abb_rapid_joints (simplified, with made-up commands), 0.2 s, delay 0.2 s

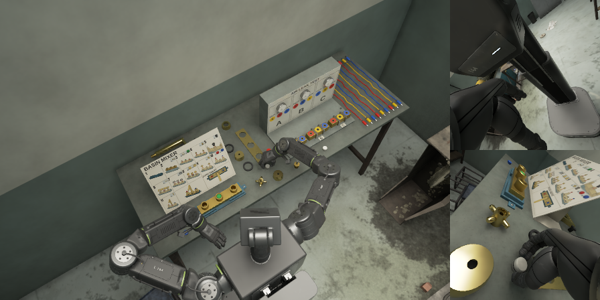R joints 50 62 -68 70 116 -55 -75, 514 -373 21, 0 1 -100, 44 90 1, 30, tips 13 18 104, 20 60 105, 5 60 105, -9 34 55, -18 33 50. L joints 116 44 -119 133 136 -62 -86, 263 99 219, 1 0 -100, 89 45 1, 78, tips 12 7 104, 18 -82 106, 4 -85 105, -10 -85 102, -24 -85 87. Torso joints 790. Base. Camera -209 191 1692, 48 -22 -85, -53 -85 -8
T_ROB_R: MoveAbsJ [49.7,62.1,-67.6,70.3,115.8,-55.1,-75.3], v10, fine, tool0;
T_ROB_R: g_MoveTo 30.0;
T_ROB_R: Set_thumb [12.6,17.7,104.4];
T_ROB_R: Set_index [20.1,60.4,105.3];
T_ROB_R: Set_middle [5.4,60.2,105.5];
T_ROB_R: Set_ring [-8.6,34.0,55.4];
T_ROB_R: Set_little [-18.0,32.7,50.2];
T_ROB_L: MoveAbsJ [115.9,43.8,-118.5,133.3,136.1,-61.7,-85.8], v10, fine, tool0;
T_ROB_L: g_MoveTo 77.7;
T_ROB_L: Set_thumb [12.3,6.8,104.1];
T_ROB_L: Set_index [17.6,-81.6,106.5];
T_ROB_L: Set_middle [3.7,-85.3,105.2];
T_ROB_L: Set_ring [-10.2,-85.4,102.3];
T_ROB_L: Set_little [-23.5,-84.7,87.5];
Set_torso [789.8];
Set_base [0.0,0.0,0.0];

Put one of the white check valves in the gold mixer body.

T_ROB_R: MoveAbsJ [49.6,62.0,-67.7,70.2,115.4,-54.8,-75.3], v10, fine, tool0;
T_ROB_R: g_MoveTo 16.8;
T_ROB_R: Set_thumb [12.6,23.9,104.5];
T_ROB_R: Set_index [20.1,52.5,105.3];
T_ROB_R: Set_middle [5.4,51.2,105.5];
T_ROB_R: Set_ring [-8.7,34.0,55.5];
T_ROB_R: Set_little [-17.8,32.7,50.3];
T_ROB_L: g_MoveTo 77.6;
T_ROB_L: Set_thumb [12.2,6.7,104.1];
T_ROB_L: Set_index [18.0,-85.1,105.3];
T_ROB_L: Set_middle [3.7,-85.1,105.2];
T_ROB_L: Set_ring [-10.3,-85.2,102.3];
T_ROB_L: Set_little [-23.5,-85.0,87.9];
Set_base [0.1,0.0,0.0];
